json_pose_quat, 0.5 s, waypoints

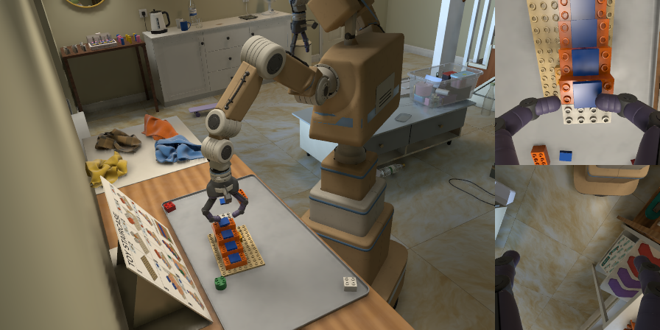R 349 -213 352, 0 0 -100, 0 100 0, 126, tips 0 -74 146, 0 74 147. L 108 672 100, -1 0 -100, 60 80 0, 34, tips 0 26 130, 0 -25 130. Base. Camera -530 1361 814, 54 -68 -50, -81 -58 -8
{"right": {"position": [0.349, -0.213, 0.352], "rotation": [0.001, 0.000, -1.000, 0.000], "gripper": 0.126, "thumb": [0.000, -0.074, 0.146], "index": [0.000, 0.074, 0.147]}, "left": {"position": [0.108, 0.672, 0.100], "rotation": [0.003, -0.317, -0.949, 0.000], "gripper": 0.034, "thumb": [0.000, 0.026, 0.130], "index": [0.000, -0.025, 0.130]}, "base": [0.000, 0.000, 0.000]}

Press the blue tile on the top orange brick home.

{"right": {"rotation": [0.000, 0.000, -1.000, -0.001]}, "left": {"position": [0.103, 0.665, 0.083], "rotation": [0.003, -0.317, -0.949, 0.001], "gripper": 0.035}, "base": [0.001, 0.000, 0.000]}
